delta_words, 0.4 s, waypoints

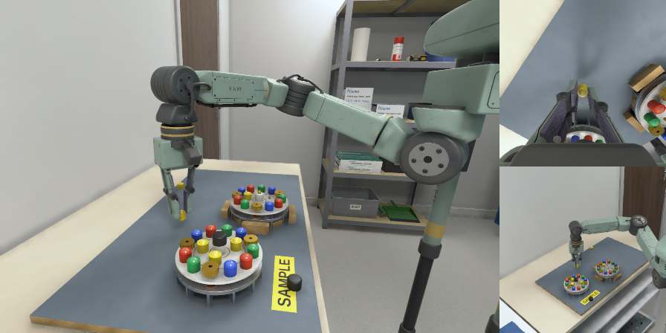R -142 243 511, -2 100 0, 82 1 58, 17. Base. Camera 315, 1 28 96, 100 -2 0

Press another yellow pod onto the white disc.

R right 117 up 42 away 34 cw 5 tipright 1 close 17 B500500500
